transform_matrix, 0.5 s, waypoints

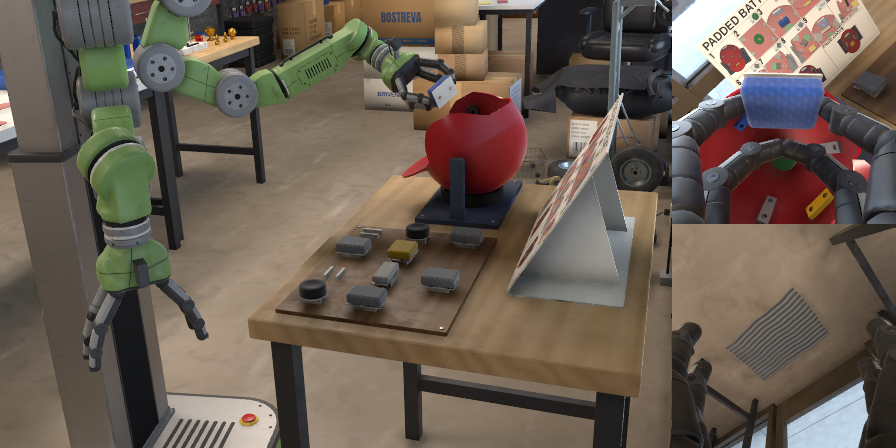R 260 -550 95, 0 0 -100, 78 63 0, 126, tips 18 -74 147, 18 74 147, -18 74 147, -18 -74 147. L 604 260 246, 77 -49 -41, -64 -60 -49, 51, tips 18 32 146, 18 -35 146, -18 -5 140, -18 5 139. Base. Camera 730 -1446 629, -20 91 -36, 98 19 -6
right matrix: -0.628 0.778 0.001 0.260 0.778 0.628 0.002 -0.550 0.001 0.002 -1.000 0.095; gripper: 0.126; thumb: 0.018 -0.074 0.147; index: 0.018 0.074 0.147; middle: -0.018 0.074 0.147; ring: -0.018 -0.074 0.147
left matrix: 0.010 -0.638 0.770 0.604 -0.638 -0.597 -0.486 0.260 0.770 -0.487 -0.413 0.246; gripper: 0.051; thumb: 0.018 0.032 0.146; index: 0.018 -0.035 0.146; middle: -0.018 -0.005 0.140; ring: -0.018 0.005 0.139
base: 0.000 0.000 0.000

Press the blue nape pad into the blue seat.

right matrix: -0.628 0.778 0.001 0.260 0.778 0.628 0.002 -0.550 0.000 0.002 -1.000 0.095
left matrix: 0.250 -0.354 0.901 0.677 -0.261 -0.921 -0.290 0.291 0.933 -0.162 -0.322 0.174; gripper: 0.036; thumb: 0.018 -0.004 0.132; index: 0.018 0.015 0.124; middle: -0.018 0.012 0.129; ring: -0.018 -0.012 0.130
